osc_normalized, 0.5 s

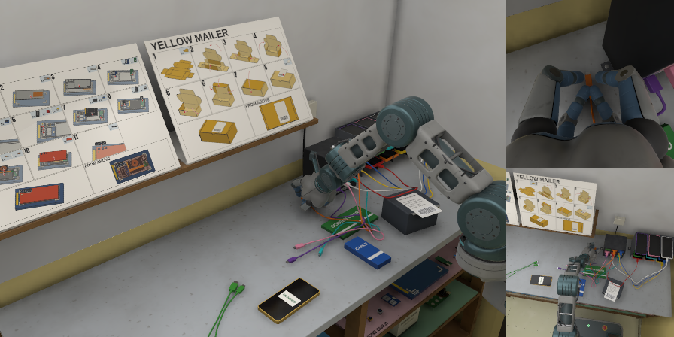R 109 -692 28, -28 -65 -71, -45 74 -50, 17, tips 0 -26 157, 26 0 158, 0 9 156, -9 0 156. Base. Camera 1111 220 854, -57 -67 -47, -76 65 -1

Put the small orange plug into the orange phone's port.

[0.030, 0.141, 0.283, 0.002, 0.001, 0.051, 0.98, 0.000, 0.000, 0.000, 0.000, 0.000, 0.000, 0.000, 0.000, 0.000, 0.000, 0.000, 0.000, 0.000, 0.000, 0.000]
